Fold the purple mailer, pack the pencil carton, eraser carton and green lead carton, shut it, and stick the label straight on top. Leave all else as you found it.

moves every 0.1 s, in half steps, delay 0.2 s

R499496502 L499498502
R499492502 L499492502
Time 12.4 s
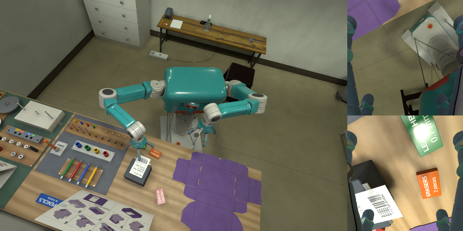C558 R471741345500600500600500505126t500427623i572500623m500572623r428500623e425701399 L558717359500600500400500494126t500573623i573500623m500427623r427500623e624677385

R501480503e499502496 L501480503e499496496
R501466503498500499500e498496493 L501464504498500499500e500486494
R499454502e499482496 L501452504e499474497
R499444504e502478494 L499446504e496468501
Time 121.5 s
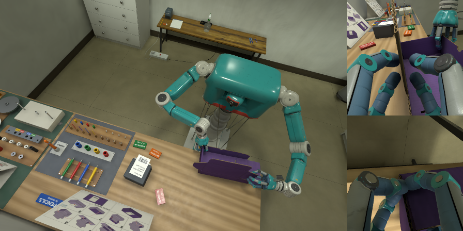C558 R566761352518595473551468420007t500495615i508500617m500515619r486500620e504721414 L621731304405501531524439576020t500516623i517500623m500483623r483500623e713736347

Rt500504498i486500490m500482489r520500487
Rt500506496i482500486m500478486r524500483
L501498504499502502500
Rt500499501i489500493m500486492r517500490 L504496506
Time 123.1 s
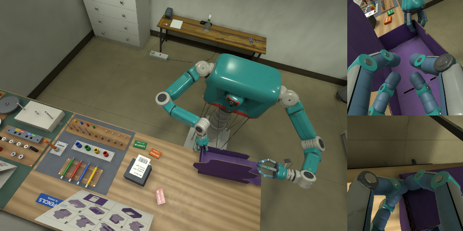C558 R567761352518595473551468420005t500496614i508500617m500515619r486500620e504721414 L631725319414530541531468590020t500516623i517500623m500483623r483500623e725725347

Ri490500494 L393480526454528480500
Rt500502499i488500492m500484491r518500488 L394484524454526480500
Rt500504497i485500489m500481488r521500485 L395492522452526479500
Rt500506496i482500486m500478485r524500482 L393502519452528481500
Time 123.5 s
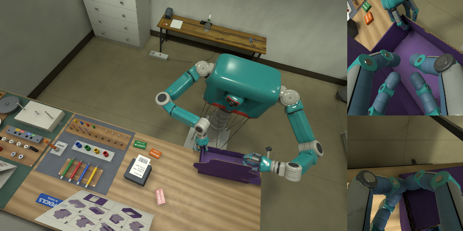C558 R567761352518595473551468420008t500494615i508500617m500515619r486500620e504721414 L610722326429557542547493588020t500516623i517500623m500483623r483500623e705714336

Rt500502499i486500490m500482489r520500486 L393514515454528481500
Rt500498502i490500494m500487493r516500490 L396522512454526480500
L394524511452526479500
Rt500499501 L399528511455526482500
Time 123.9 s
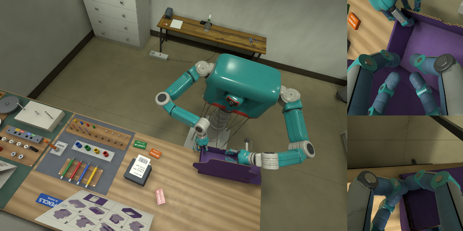C558 R566761352518595473551468420006t500496614i508500617m500515619r486500620e504721414 L587725329447579531565514575020t500516623i517500623m500483623r483500623e679703334

Rt500501500i489500493m500486492r517500490 L410534508463522485500
Rt500503498i486500490m500483489r520500487 L424538505472516488500
Rt500505496i483500487m500480487r523500484 L444544503485508495500
Rt500502499i487500491m500484490r519500488 L463542502494502498500
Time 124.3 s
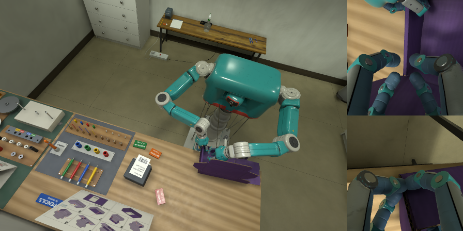C558 R566761352518595473551468420007t500495615i508500617m500515619r486500620e504721414 L567732331462592513579525555020t500516623i517500623m500483623r483500623e655696341

Rt500499501i490500494m500487493r516500490 L485524501
L496504501
hold
hold
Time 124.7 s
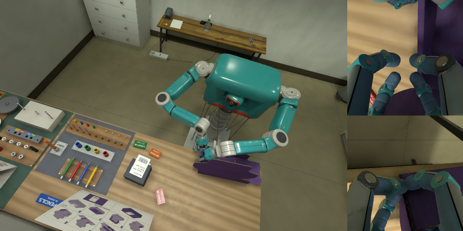C558 R566761352518595473551468420007t500495615i508500617m500515619r486500620e504721414 L560740331464593510581526552020t500516623i517500623m500483623r483500623e649698344

Rt500502498i488500491m500484490r518500488
Rt500504497i485500489m500481488r521500486
Rt500505497i483500488m500480487r523500484 L503494503
Rt500499501i490500494m500487493r516500491 L502494505
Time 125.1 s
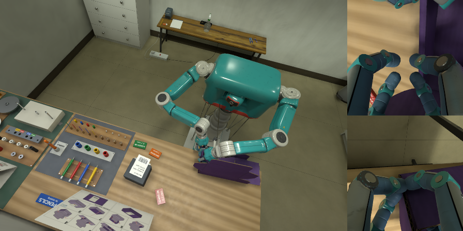C558 R567761352518595473551468420007t500495615i508500617m500515619r486500620e504721414 L560740331464593509581526553020t500516623i517500623m500483623r483500623e649698344

Rr516500490
L501496503
hold
Rt500502498i487500491m500483490r519500488
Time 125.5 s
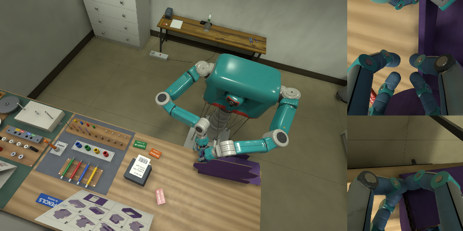C558 R566761352518595473551468420008t500494615i508500617m500515619r486500620e504721414 L560739331464593509581526553020t500516623i517500623m500483623r483500623e650698344

Rt500505497i484500488m500480487r522500485
Rt500506496i481500486m500478485r525500482
Rt500503498i484500488m500481488r522500485
Rt500498501i490500493m500487493r516500490 L499506502499498502500
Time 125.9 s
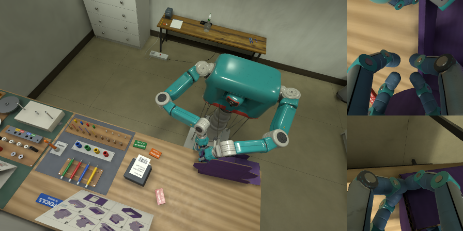C558 R566761352518595473551468420006t500496614i508500617m500515619r486500620e504721414 L560739331464593510581526553020t500516623i517500623m500483623r483500623e650698344

L496518499499494502500
L499522497500494500500
Rt500501500i489500493m500486492r517500490 L498520499500496500500
Rt500503498i486500490m500483489r520500487 L500518500
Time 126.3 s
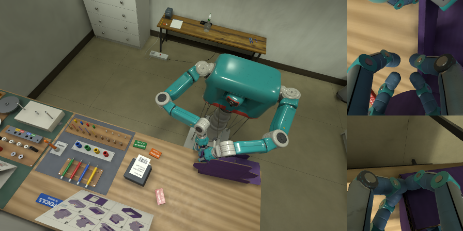C558 R567761352518595473551468420008t500494615i508500617m500515619r486500620e504721414 L560742331463593508579527555020t500516623i517500623m500483623r483500623e650700344

Rt500506496i483500487m500479486r523500483 L501514503
Rt500504497i484500488m500480487r523500484 L501508503t500501500
Rt500500501i489500492m500486491r517500489
R499498502500500500500t500501500i487500491m500484491r519500488 L499496502t500503501
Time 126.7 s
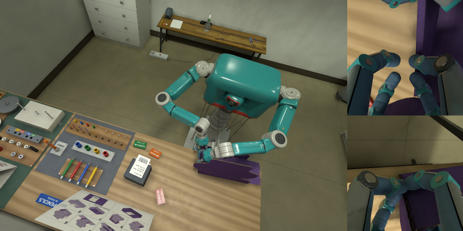C558 R566761352518595473551468420006t500496614i508500617m500515619r486500620e504721414 L560745331463592508579527555018t500515623i517500623m500483623r484500623e650701344

Lr499500501
Rm500484490 Lt500503501
R502496501 L502498501
hold
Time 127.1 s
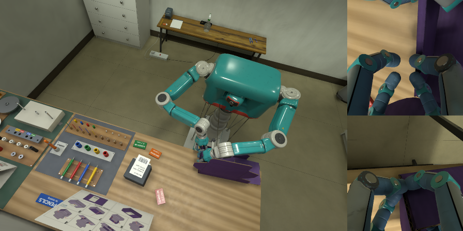C558 R566761352517595474551469420006t500495615i508500617m500515619r486500620e504721414 L559745331463593508579527556019t500516623i517500623m500483623r483500623e650701344

Rt500503497i484500488m500481488r522500485
R499496502t500499500i490500493m500487492r516500490 L502496501
Rm500487493 L504496501t500503501
Rt500501500i487500491m500484491r519500488 L504502501
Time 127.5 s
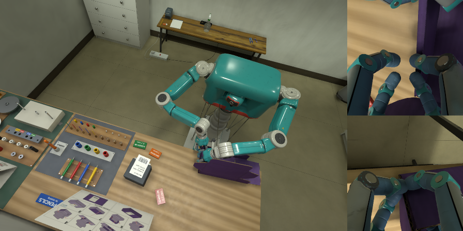C558 R567761352517595474551469420006t500496614i508500617m500515619r486500620e504721414 L560745331463593508579527555020t500516623i517500623m500483623r483500623e650701344

Rt500504497i484500488m500480487r522500485 L502510501
Rt500506496i481500486m500478485r525500482 L502518501
L502524501t500503502
L503522499
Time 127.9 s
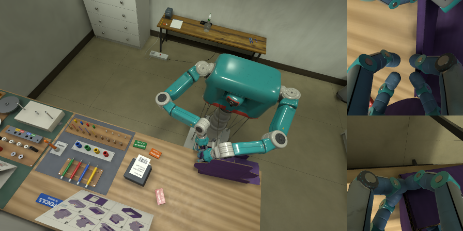C558 R566761352517595474551469420006t500496614i508500617m500515619r486500620e504721414 L560745331463592508579527555019t500516622i517500623m500483623r484500623e650702344

Lt500506504r496500502
Lt500508504r494500503
Lt500510504r493500503
Lt500511505r492500504
L503520499t500512505r491500504
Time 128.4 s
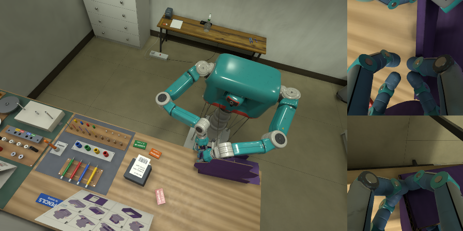C558 R567761352517595474551469420005t500496614i508500617m500515619r486500620e504721414 L560746331462592508579527555016t500512621i517500623m500483623r488500621e650702344

L503522499t500513505r490500504
Rt500503498i484500487m500480487r523500484 L503526499r489500504
Rt500498501i490500493m500487492r516500490 L503528499t500514506r488500505
L503530499t500515506
Rt500501500i487500491m500484491r519500488 Lt500517506r487500506
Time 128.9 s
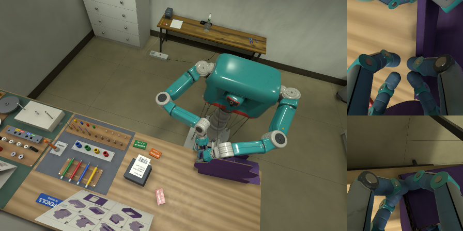C558 R567761352517595474551469420005t500496614i508500617m500515619r486500620e504721414 L560746331462592508579528555016t500512621i517500623m500483623r488500621e650702344

Rt500504497i485500488m500481487r522500484 Lr486500506
Rt500506496i482500486m500478485r525500482 Lt500518507r485500506
Lt500519507r483500506
L504532499t500520507
L504534499t500521507r482500507
L503536499t500522507r481500507
L503538499t500523507r480500507
Lt500524507r478500507
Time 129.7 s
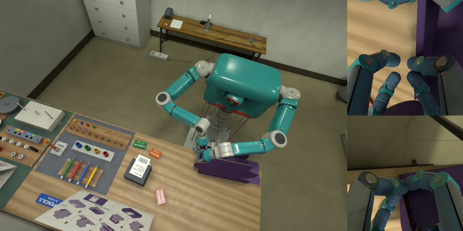C558 R567761352517595474551469420005t500496614i508500617m500515619r486500620e504721414 L560746331462592508579528555016t500513621i517500623m500483623r488500621e650702344

Lr477500507
Lr476500507
Lt500525507
L504540499t500525508r474500507
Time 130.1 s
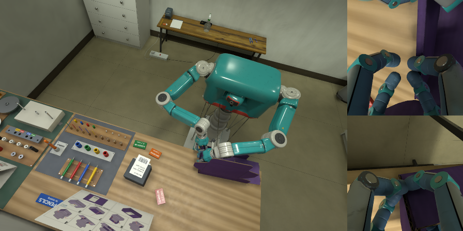C558 R567761352517595474551469420005t500496614i508500617m500515619r486500620e504721414 L559746331462592507579528555016t500513621i517500623m500483623r488500621e650702344

hold
L504542499t500526508r473500507
L505546498r473500507
Lr474500506
L507546498
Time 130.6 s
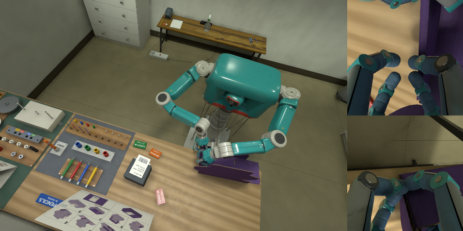C558 R567761352517595474551469420005t500496614i508500617m500515619r486500620e504721414 L559746331462592508579528555017t500514622i517500623m500483623r485500623e650702344

Lr473500506
hold
Lt500526507
Lr472500506
L505534498501498496500
L506522500
L506508500501496498500t500526507r471500506
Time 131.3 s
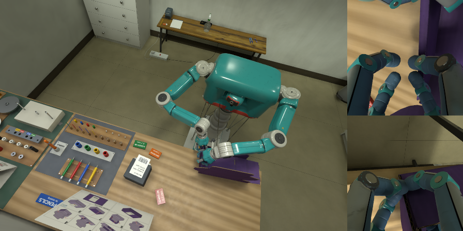C558 R567761352517595474551469420005t500496614i508500617m500515619r486500620e504721414 L559746331462592508579528555017t500514622i517500623m500483623r485500623e650702344

L508498503r473500505
L510492501t500520504r478500503
Rr522500483 L507482505t500509501r509500498
L510484508t500501500r521500496
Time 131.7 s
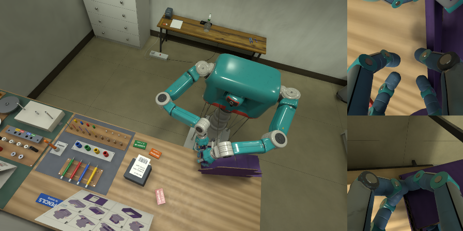C558 R567761352517595474552469420005t500496614i507500617m500515619r488500619e504721414 L560746331463593507578526557036t500532628i517500623m500483623r461500629e651701343

L513492507t500496499r522500495
Lt500493498
Lt500493498
Ri483500487 L501496503t500491498r503500499
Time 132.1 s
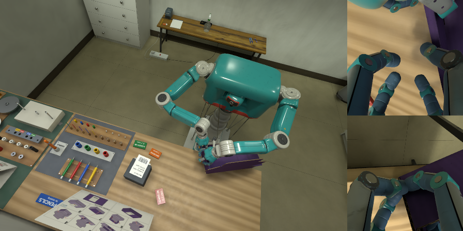C558 R567761352517595474552468421005t500496614i507500616m500515619r487500619e504721414 L562744332463593507578527557034t500530627i517500623m500483623r479500625e653701342

Rr522500484 Lt500492498
Lt500496498i503500500m500497500r498500500
Rt500500501i489500492m500484490r515500490 L501490503500498500500
Rt500500501 L502484501500496500500r498500500
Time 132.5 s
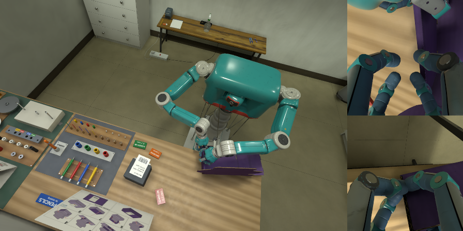C558 R566761352517595474551469420005t500496614i507500616m500515619r489500618e504721414 L562743332463593507578527557023t500520624i517500623m500483623r483500623e653701342

Rt500502498i486500489m500480487r517500488 L508486494499488497500
Rt500505496i483500486m500477484r520500485 L508494494499486496500
Ri483500487
hold
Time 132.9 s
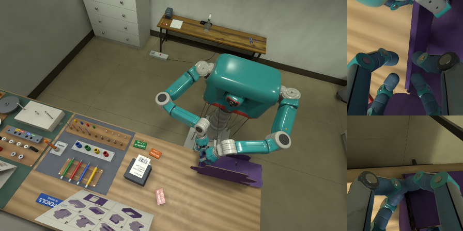C558 R566761352517595474551468420006t500496614i507500616m500516619r490500618e504721414 L563741331464593505575526561026t500520624i520500623m500480623r481500623e654699341

Rt500504498i484500488m500478485r519500486
Rt500498501i492500495m500486492r512500493 L499496504499504502500
Rt500492504i501500500m500494497r503500498 L493496508499512502500
Rt500486506i510500504m500504501r494500502 L497496503500504500500
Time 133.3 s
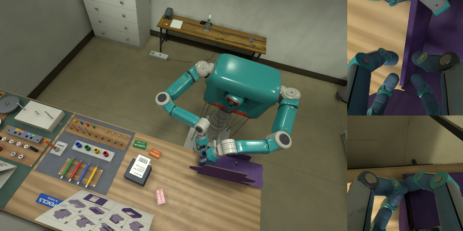C558 R566761352517595474551468420006t500496614i507500616m500516619r490500618e504721414 L563741331465593504574525562026t500520624i520500623m500480623r481500623e654699342

Rt500485507i513500505m500507502r491500504 L506496494499486496500
Rt500495502i504500502m500499499r499500501 L515498486500472494500
Rt500512494i484500491m500482491r516500491 L518500485501468492500
Rt500522487i471500479m500471481r528500480 L515504488500476494500
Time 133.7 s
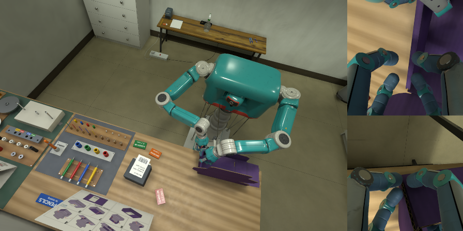C558 R566761352517595474551468420025t500482621i516500620m500520621r484500620e504721414 L563741330466594503572524565026t500520624i520500623m500480623r481500623e654698342

Ri476500483m500475484r524500483 L508506494499488497500
Rt500506497i487500492m500480488r520500487 L504506501
Rt500499501i495500498m500489495r512500493 L501502503
Rt500493504i504500503m500498500r503500498
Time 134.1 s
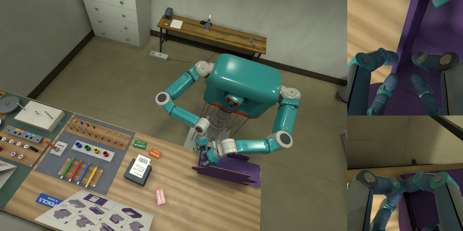C558 R566761352517595474551468420006t500495615i506500615m500514618r488500619e504721414 L566743328469595498563522575026t500520624i520500623m500480623r481500623e654698341

Rt500487506i513500507m500507503r494500503
Ri512500505r494500502
Rt500499500i500500499m500496498r503500499
Rt500516492i480500488m500479489r520500488
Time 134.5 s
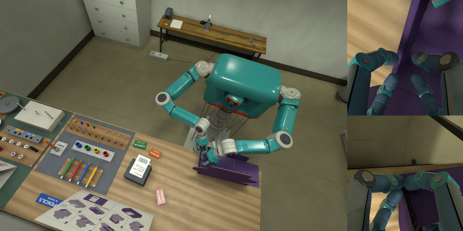C558 R566761352517595474551468420020t500485620i513500620m500518621r486500620e504721414 L566743328469595498563522575026t500520624i520500623m500480623r481500623e654698341

Rt500523486i471500479m500470480r529500479
Rt500517489i478500484m500474482r525500481
Rt500506497i487500491m500480488r521500487
Rt500499501i495500497m500489494r513500493
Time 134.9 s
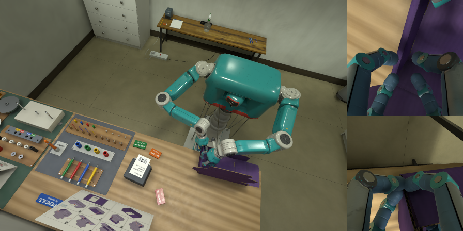C558 R566761352517595474551468420006t500495615i506500616m500514619r488500619e504721414 L566743328469595498563522575026t500520624i520500623m500480623r481500623e654698341

Rt500493503i503500502m500498499r504500498
Rt500488505i511500506m500506502r496500502
Rt500491504
Rt500501500i498500499m500493497r506500497
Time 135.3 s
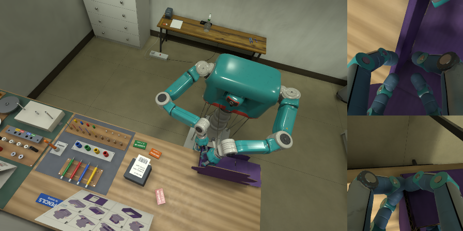C558 R566761352517595474551468420012t500490618i508500617m500516620r488500620e504721414 L566743328469595498563522575026t500520624i520500623m500480623r481500623e654698341

Rt500515492i480500487m500479488r521500487
Rt500521486i471500478m500471480r528500479
Rt500515490i479500484m500474482
Rt500505497i486500490m500480487r521500486
